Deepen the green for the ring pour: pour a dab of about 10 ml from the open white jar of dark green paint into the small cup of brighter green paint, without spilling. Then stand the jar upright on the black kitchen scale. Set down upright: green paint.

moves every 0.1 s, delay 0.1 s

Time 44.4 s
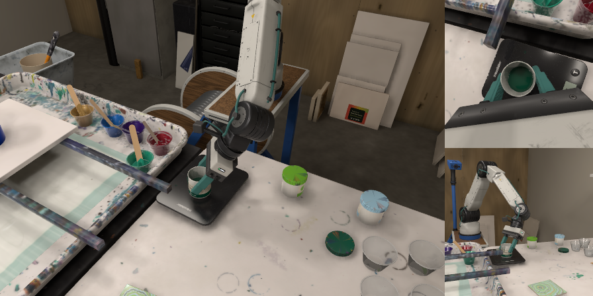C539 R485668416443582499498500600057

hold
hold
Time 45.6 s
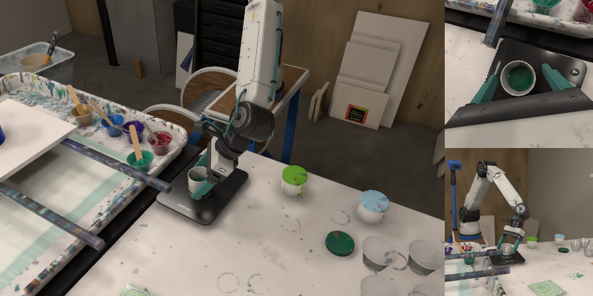C539 R486666417443582499498500600094

R514479500
R519473501
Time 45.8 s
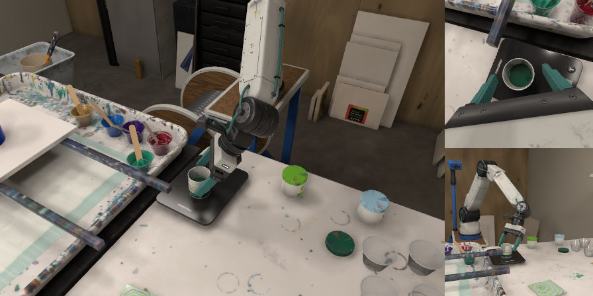C539 R488663417443582499498500600094

R523469503
R527467506
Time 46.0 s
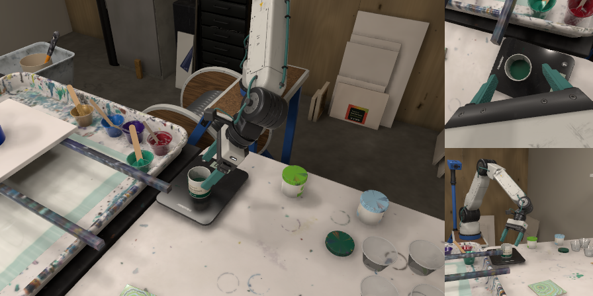C539 R494655417443582499498500600094

R528468509
R526471510
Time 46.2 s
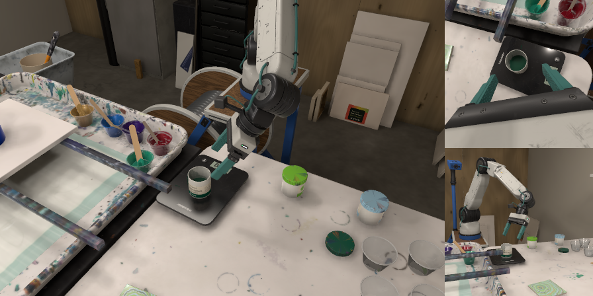C539 R500648419443582499498500600094

R523475510
R518481508
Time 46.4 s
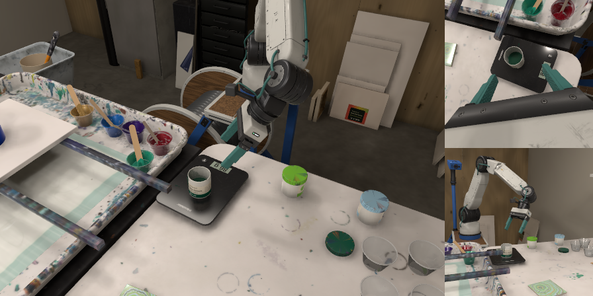C539 R505642421443582499498500600094

R512487505
R507492503
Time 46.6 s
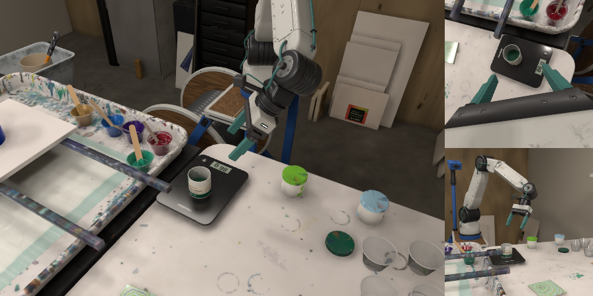C539 R508639423443582499498500600094

hold
hold
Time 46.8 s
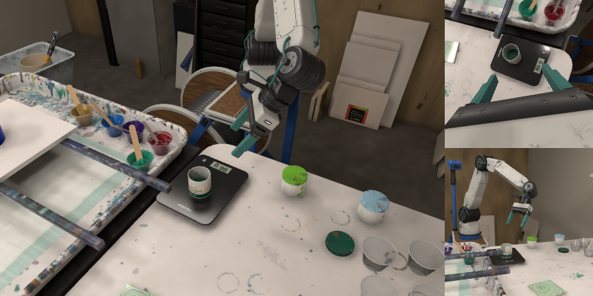C539 R509638423443582499498500600094

hold
hold
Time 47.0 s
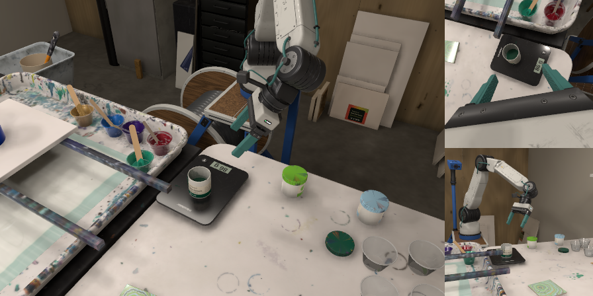C539 R509638423443582499498500600094

hold
hold
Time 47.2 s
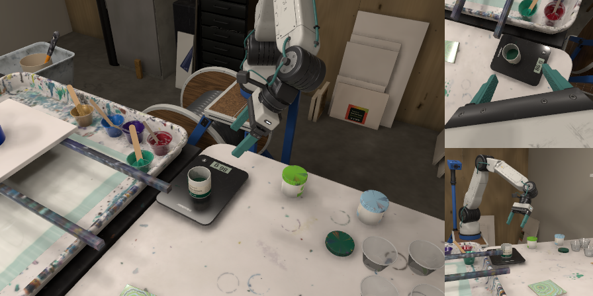C539 R509638423443582499498500600094

hold
hold
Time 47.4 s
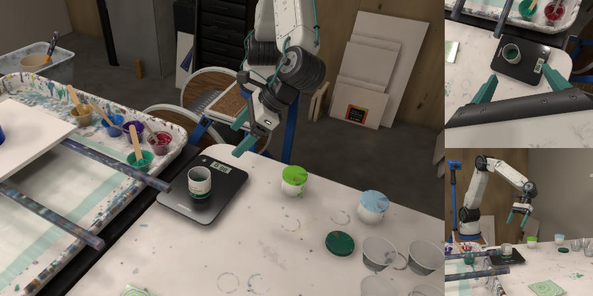C539 R509638423443582499498500600094

hold
hold
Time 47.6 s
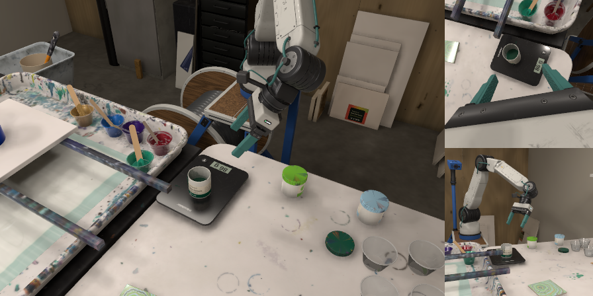C539 R509638423443582499498500600094

hold
hold
